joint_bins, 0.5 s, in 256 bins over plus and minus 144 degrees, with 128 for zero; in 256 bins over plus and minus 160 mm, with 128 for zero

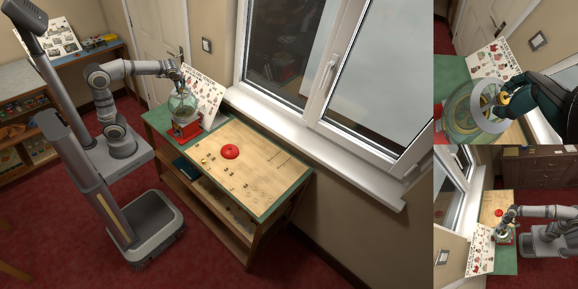R joints 29 -5 17 111 31 50 -55, 457 -2 1131, -2 -1 -100, 88 47 -2, 33, tips 13 17 104, 20 62 105, 6 62 105. Torso joints 587. Base. Camera -182 -959 1920, 47 49 -74, 73 -69 0

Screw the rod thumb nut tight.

130 144 133 109 123 152 101 58 129 134 128 128 121 128 128 121 128 128 128 128 128
